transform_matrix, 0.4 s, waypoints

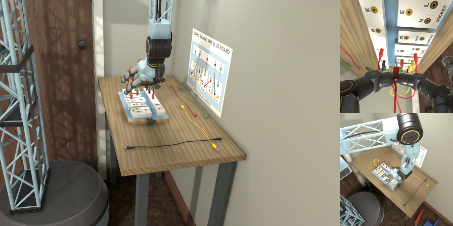R 483 -125 142, -3 63 -78, -100 -7 -2, 3, tips 0 -15 159, 30 95 176, 0 11 161, -30 99 175. Camera 265 -1342 616, 24 86 -44, 97 -23 8
matrix: 0.068 -0.997 -0.026 0.483 -0.777 -0.070 0.625 -0.125 -0.626 -0.023 -0.780 0.142; gripper: 0.003; thumb: 0.000 -0.015 0.159; index: 0.030 0.095 0.176; middle: 0.000 0.011 0.161; ring: -0.030 0.099 0.175

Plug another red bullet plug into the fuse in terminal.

matrix: 0.041 -0.999 0.004 0.464 -0.640 -0.023 0.768 -0.083 -0.767 -0.035 -0.641 0.090; gripper: 0.000; thumb: 0.000 0.001 0.148; middle: 0.000 -0.013 0.143
